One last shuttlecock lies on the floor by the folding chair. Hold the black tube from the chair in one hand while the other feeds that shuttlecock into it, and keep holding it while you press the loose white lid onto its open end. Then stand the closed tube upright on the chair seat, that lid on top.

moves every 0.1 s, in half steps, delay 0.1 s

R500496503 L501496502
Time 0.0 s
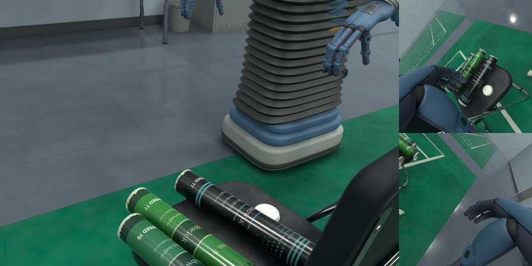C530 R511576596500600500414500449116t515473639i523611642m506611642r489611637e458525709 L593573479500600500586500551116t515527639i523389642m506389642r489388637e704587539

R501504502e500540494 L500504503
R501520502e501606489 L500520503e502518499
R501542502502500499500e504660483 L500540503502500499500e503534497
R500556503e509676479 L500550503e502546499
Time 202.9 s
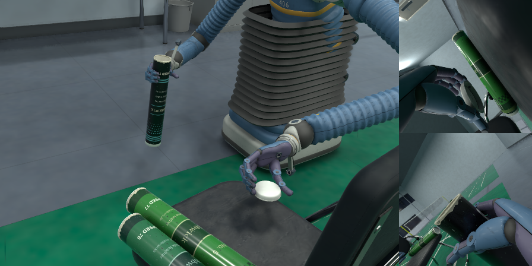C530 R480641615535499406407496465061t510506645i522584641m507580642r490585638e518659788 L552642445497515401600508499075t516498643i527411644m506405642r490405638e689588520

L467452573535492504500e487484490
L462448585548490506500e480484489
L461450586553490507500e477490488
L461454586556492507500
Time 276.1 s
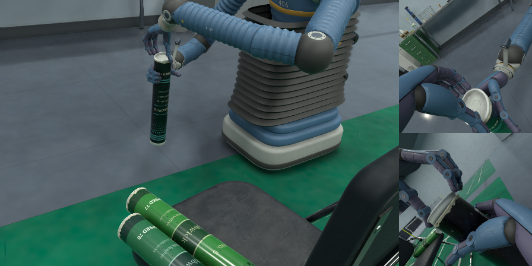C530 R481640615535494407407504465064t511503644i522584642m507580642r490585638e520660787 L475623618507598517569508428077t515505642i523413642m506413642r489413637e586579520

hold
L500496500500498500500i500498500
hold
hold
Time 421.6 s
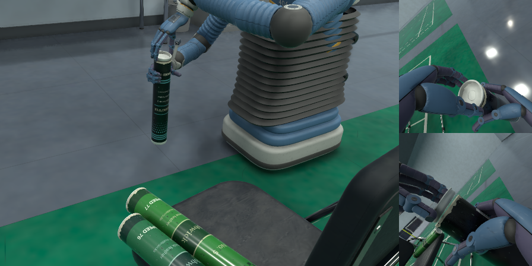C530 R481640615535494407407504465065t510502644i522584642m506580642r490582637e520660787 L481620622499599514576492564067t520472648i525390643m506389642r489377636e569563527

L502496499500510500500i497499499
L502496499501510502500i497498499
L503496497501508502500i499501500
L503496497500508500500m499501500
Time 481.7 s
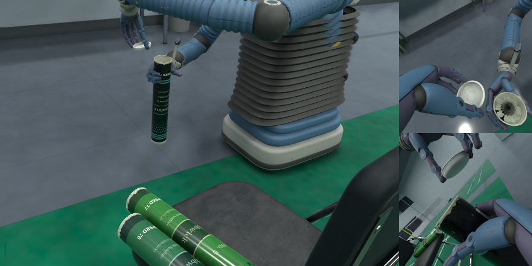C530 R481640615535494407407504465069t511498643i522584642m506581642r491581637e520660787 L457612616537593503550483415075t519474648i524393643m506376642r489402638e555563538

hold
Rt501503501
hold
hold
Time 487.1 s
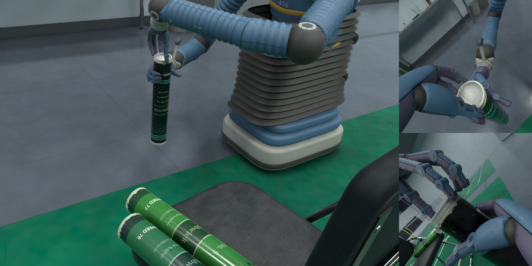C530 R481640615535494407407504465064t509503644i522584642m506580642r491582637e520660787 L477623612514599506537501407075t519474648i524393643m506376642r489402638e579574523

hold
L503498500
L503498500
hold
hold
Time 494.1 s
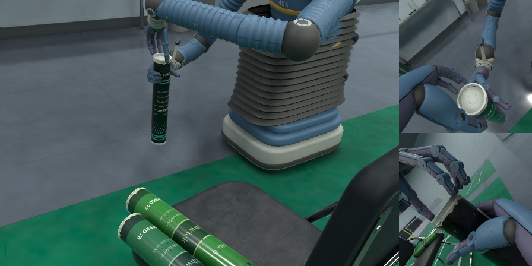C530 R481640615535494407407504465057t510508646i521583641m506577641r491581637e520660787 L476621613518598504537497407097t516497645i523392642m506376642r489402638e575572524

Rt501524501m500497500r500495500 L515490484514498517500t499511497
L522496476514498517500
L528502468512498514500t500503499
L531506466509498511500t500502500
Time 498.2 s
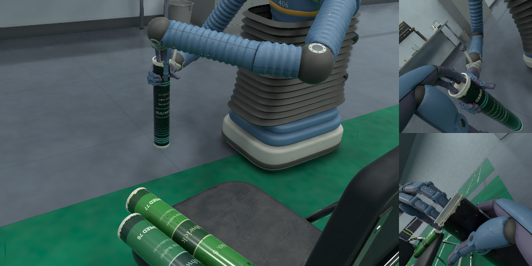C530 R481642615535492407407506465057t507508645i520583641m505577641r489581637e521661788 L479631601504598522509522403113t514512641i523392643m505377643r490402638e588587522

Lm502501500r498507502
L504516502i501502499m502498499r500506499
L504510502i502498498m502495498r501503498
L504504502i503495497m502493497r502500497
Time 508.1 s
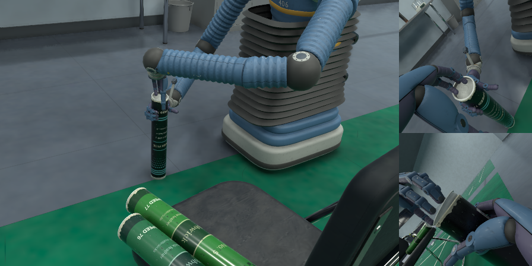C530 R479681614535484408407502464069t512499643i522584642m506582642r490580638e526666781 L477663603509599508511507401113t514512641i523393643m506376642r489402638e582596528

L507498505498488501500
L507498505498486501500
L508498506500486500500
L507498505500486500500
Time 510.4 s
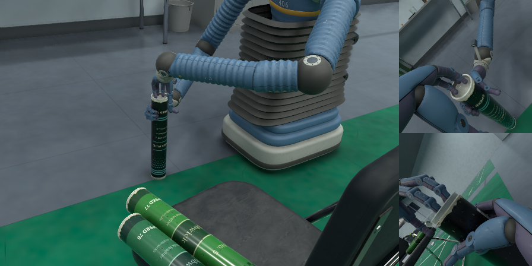C530 R479681614535484408407503464069t512499643i522584642m506582642r490580638e526666781 L480666606506599510535507407113t514512641i523393643m506376643r489402637e590597524

L505498496
L505498496m500502499
L505500496497500500500m501502500
L504502499496500498500m501501501
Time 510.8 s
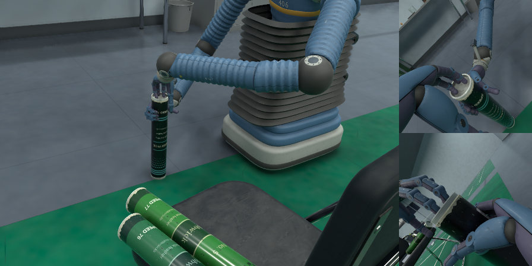C530 R479681614535484408407503464069t512499643i522584642m506582642r490580638e526666781 L481666605507599510536507407112t514512641i523392643m506377641r489402637e590597524

L503506500495500497500m501500502r500501501
L501508502495500497500i501501500m500500503
L501508502495500497500r500503502
L501510502495500497500i501502500r500504502
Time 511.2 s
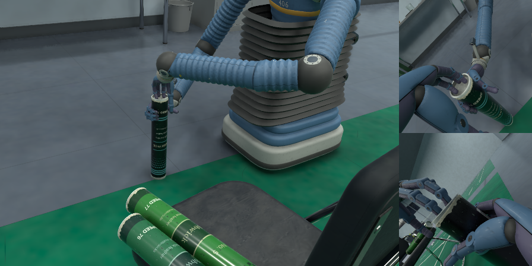C530 R479681614535484408407503464069t512499643i522584642m506582642r490580638e526666781 L481667605507599508536505407113t514512641i523392642m506376643r490401637e590597524

L501510502495500497500i500503500m499500501r500505501
Li499502500m498500500r500506500
Li498502500m498500499r499506500
Li498500500m498501497r499506499
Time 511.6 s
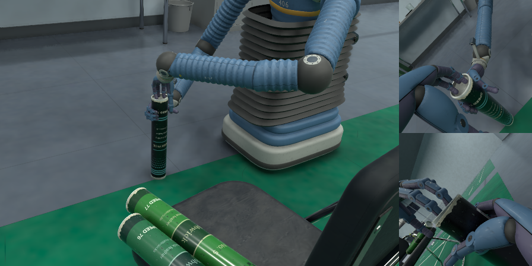C530 R479681614535484408407503464069t512499643i522584642m506582642r490580638e526666781 L481667605507599508536505407112t514512641i524393642m506376643r490402638e590597524

Li497499501m499500497
Li497498501m500500499
L503510500m501499501r500502500
Li499499501r501500501
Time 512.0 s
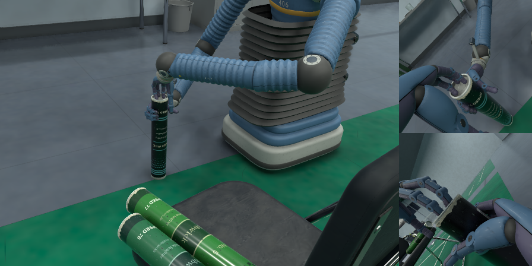C530 R479681614535484408407503464069t512499643i522584642m506582642r490580638e526666781 L481667605508599508535504407113t514512641i522391642m504376640r489405637e589597524

L503510500496500498500i501501501m501500501r502497502
L503512500497500500500i503503501m502501503r502496502
L504514502497500500500i503505500m502502503r502495502
L504516502i503504500m501503504r501494501
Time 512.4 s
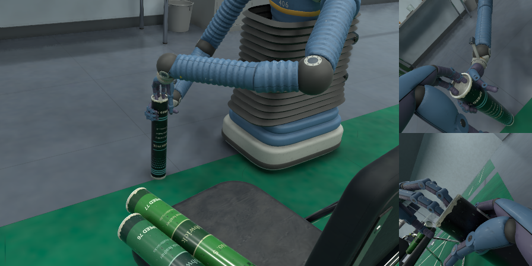C530 R479681614535484408407503464069t512499643i522584642m506582642r490580638e526666781 L481668604506599509536506407114t514512641i524391643m507375642r491404638e590597524

L504518502496502498500i501502499m500505503r499493500
L505520503496502498500i499501499m499507502r498493500
Li497500499m497509501r496495499
L503518503i495499499m497508500r496500499
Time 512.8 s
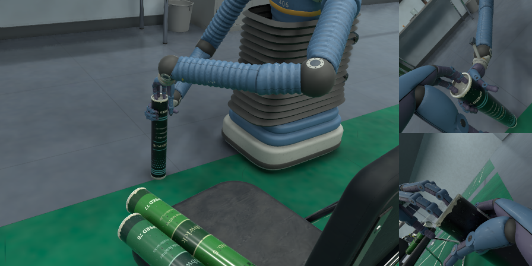C530 R479681614535485408407503464069t512499643i522584642m506582642r490580638e526666781 L481668605503599511535509407113t514512641i524394642m506375642r490398638e592599524

L503516503492500497500i495497500m497508500r497505498
Li495498501m499509501r500509499
L502514499490500495500i497502503m501508503r503512500
Li499504503m503506504r504505501
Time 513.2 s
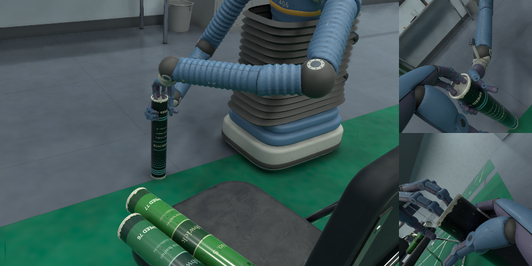C530 R479681614535484408407503464069t512499643i522584642m506582642r490580638e526666781 L481669605503599512535510407112t514512641i521392641m504378641r487403636e593600524

Li501505503m504504504r505501502
Li503504502m505503504r504497502
L504514502i503504501m505501503r503494502
L505512503i502504500m504500502r500491501
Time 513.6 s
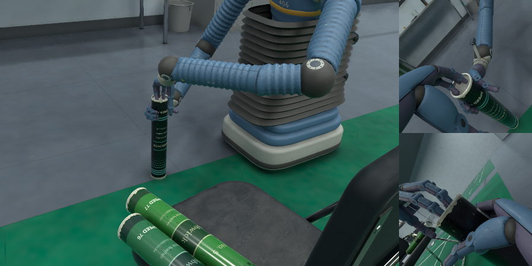C530 R479681614535484408407503464069t512499643i522584642m506582642r490580638e526666781 L480668605503599512535510407112t514512641i524392644m507377643r493406638e592600524

L505506503492500494500i501501499m501499500r495489499
L504500502i499498498m499499499r492490498
Rt500504501i501496500 L504496502493502492500i497497497m497499497r496501499
L503490503i496497498m495500497r501506500
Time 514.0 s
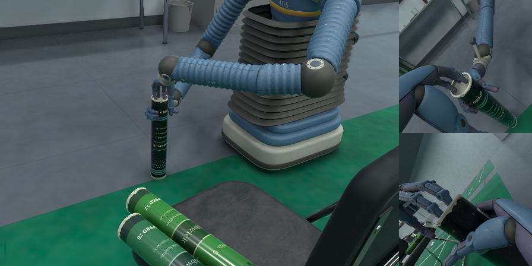C530 R479681614535484408407503464069t512499643i522584642m506582642r490580637e527666781 L481668604504599511536509407113t514512641i524393642m507375642r487394637e592599524

L501488502i499499500m495501497r503507500e487488503
L500488500499500498500i501501501m499501500r502504500e491490502
Lm502500502
Li501501501m503500502
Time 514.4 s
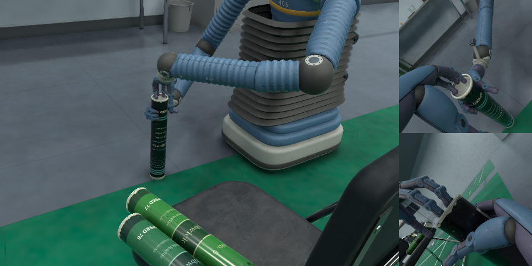C530 R479681614535484408407503464069t512499643i523584642m506582642r490580637e526665781 L481666604506599510536507407113t514512641i523392641m503376640r489401637e591597524

Li500500501
hold
Rt500507502i499495500m500499500
Rt499517503i499491499m500497499
Rt499523503i499488499m500495499
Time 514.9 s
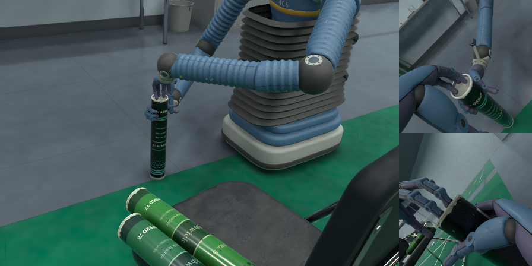C530 R479681614535484408407503464066t512501644i523584642m506581642r490580637e526665781 L481667604507599509536507407113t514512641i523392642m505376641r489402637e591597524

Ri499487498r500498499
Rt500516501r500497499
Rt500514501i500486499r500496499
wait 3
R501484502 L501482502
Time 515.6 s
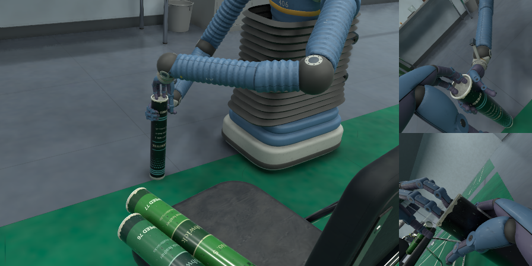C530 R479681614535484408407503464058t511507646i523583641m506577641r490581637e526665781 L481667604507599509536507407113t514512641i523392642m505376641r489402637e591597524

R501466502t499513501i499487499 L501462502
R500440500 L500434500
R500420500 L500414500e494464490
R500406500 L500398500e492456488
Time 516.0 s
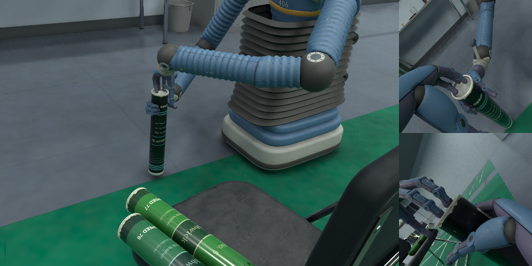C530 R479673614535484408407503464058t509508646i522583641m506577641r490581637e526665783 L481657605506599509536507407113t514512641i523392642m505376641r489402637e591594523

R501402502 L501394502e491456489
R501402502 L501394502e491458492
R501402502 L501394502e491458492
R500404500 L501396502e490460495
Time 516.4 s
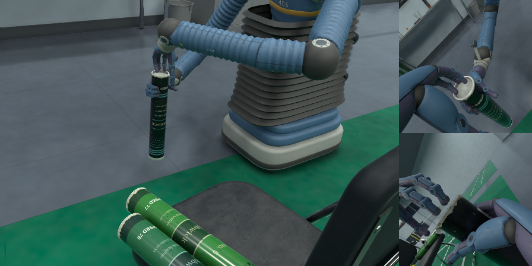C530 R479652614535484408407503464058t509508646i522583641m506577641r490581637e524663785 L481635605506599509536506407113t514512641i523392642m505376641r489402637e590583519

R502414499 L501408502e489464496
R502432499 L500428500
R501456502 L500452500
R501476502 L500474500
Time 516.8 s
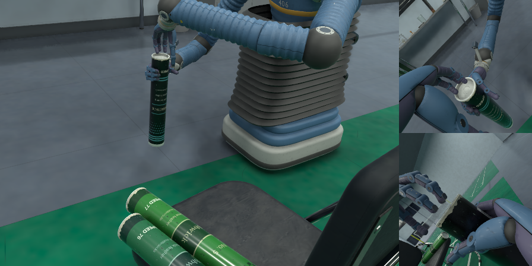C530 R479636614535484408407503464058t509508646i522583641m506577641r490581637e521662785 L481618605506599509536506407113t514512641i523392642m505376641r489402637e589575518

L501488502
hold
hold
L503502500
L503506500498500501500
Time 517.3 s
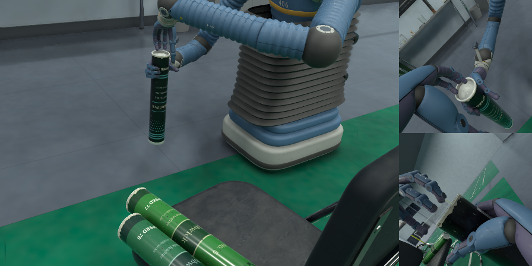C530 R479635614535484408407503464058t509508646i522583641m506577641r490581637e521662785 L481616605507599509536507407113t514512641i523392642m505376641r489402637e589574518

L503514500
L503518500498500504500
L503520500
Ri498486499m501500500r500497500 L503518500497500503500
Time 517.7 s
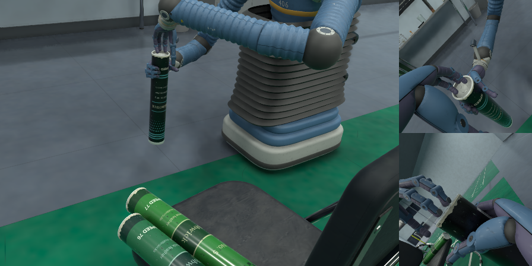C530 R479635614535484408407503464058t509508646i522583641m506577641r490581637e521662785 L481619605505599509536506407113t514512641i523392642m505376641r489402637e590575518

L501516502497500500500
L501514502496500498500e491500505
L501514502495500497500m501501502r500501500
Rt504513501i500487499 L501512502i500501500m501502503r500502501
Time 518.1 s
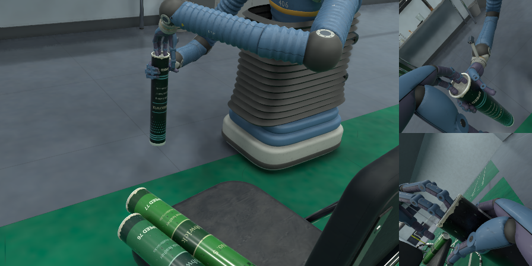C530 R479635614535484408407503464058t508508645i521583641m507577641r490581637e521662785 L481623605505600507536505407114t514512641i523391642m505375641r490401637e590576518

L503514500i500503500m501504503r500504501
L503512500495500497500i500504500m502506503r500506502
Li500505500m502507502r500507502
Li499505501m502508501r499509502
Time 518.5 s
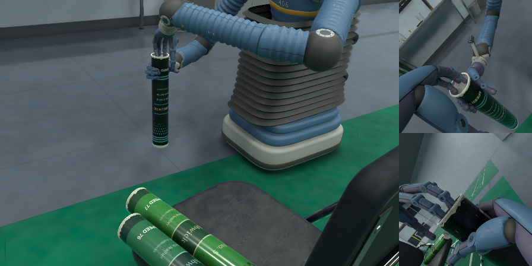C530 R479636614535483408407504464059t507506645i520583641m507577641r490581637e522662785 L481623605504600507536505407114t514512641i523392642m506375642r490401637e590576518

Li499503501m501507500
Rt506514502 Li499500502r498507500
Rt506513502i501488499m499500500 L504510499i500498501m501503500r499504500
Rt506510501i501490499 L504502499i500499500m500499500r500501500
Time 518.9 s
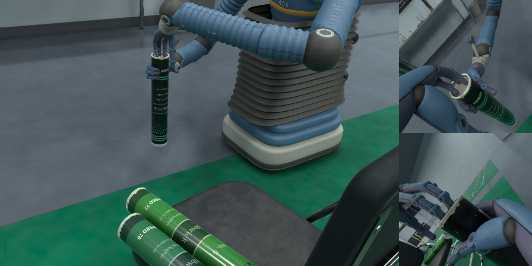C530 R479635614535483408407504464059t507507645i520583641m507577641r490581637e522662785 L481623605504600508536506407110t514512641i522395643m507379642r489404638e590576518

Rt506507501i501491500m499501500 L503490500495500497500i501501499m499498500r501498500
Rt505506501r500498500 L503470500497500497500t500501500i501501499
Rt503507501i501492500m500502500 L504452499499500498500
Rt501506501 L508442488506496500500t500503500m500503500r500496500e513484491
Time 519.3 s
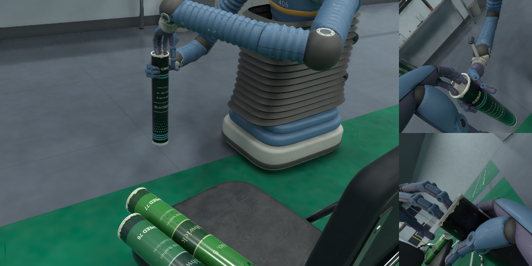C530 R479634614535483408407503464061t512504645i521583641m506578641r490580637e521662785 L481620605505600507536505407111t514512641i523395642m506378642r489404638e590575518

Rt500506501 L516446470514488498500t501507500i500501500m500507500r500494500e535492483
Ri500492500r500499500 L528462444526478493500i500502500m500509500r500494500e569510475
Rt499506500 L540478426533470490500m500508500e594528472
Ri500493500 L545486414538466489500m500507500r500499499e611536473
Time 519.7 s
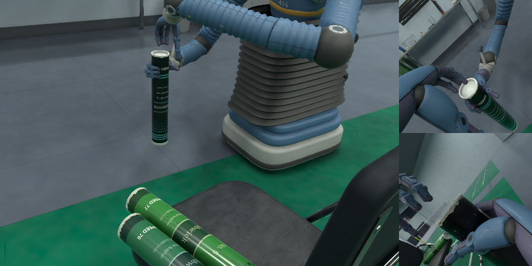C530 R479635614535484408407503464063t512504645i522583641m506579641r490580637e521662785 L485610599505598518544514411114t515519641i523396642m506385642r489398638e598573514

L546498418542464488500m500505500e611536479
L534510439544462486500m500504500
L521524463544462486500m500503500
L509538489542462488500m500503500
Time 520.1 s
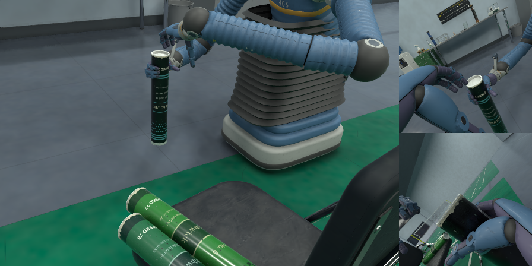C530 R479635614535484408407503464065t511502644i522584641m506580641r490581637e521662785 L493609584504588548567533433110t515520641i523397642m506392642r489397637e621580509

L502550509542460488500m500503500
R500496503 L498554520542460488500m500503500e543556513
L498554523542462488500e540558516
L498552523543462489500e539564521
